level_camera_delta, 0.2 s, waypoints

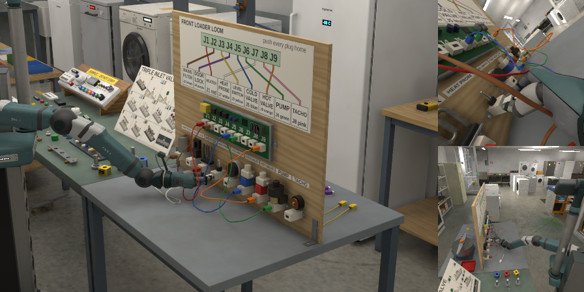R -43 917 2285, 86 5 51, 51 2 -86, 4, tips 13 34 124, 15 61 126, 7 44 64. Base. Camera 995, 0 33 94, 100 1 0

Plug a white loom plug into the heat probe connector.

R502499499500500500508t502493501i500505500m499499510 B500500500
